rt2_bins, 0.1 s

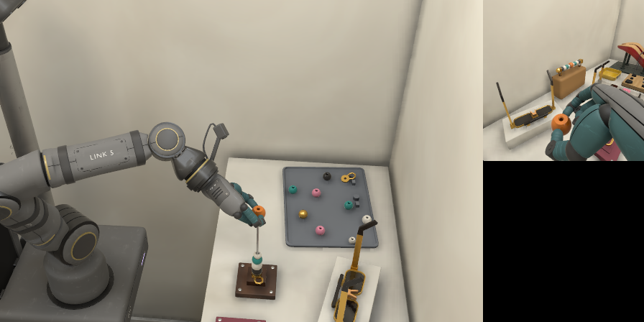R 466 -64 1017, 66 26 -71, 37 -93 1, 12, tips 14 22 91, 14 55 92, 6 37 55. Base. Camera 489 -868 1824, -6 76 -65, 100 7 0

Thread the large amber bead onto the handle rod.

0 128 128 123 128 128 128 255 128 128 128 128 128 128 128 128 128 128 128 128
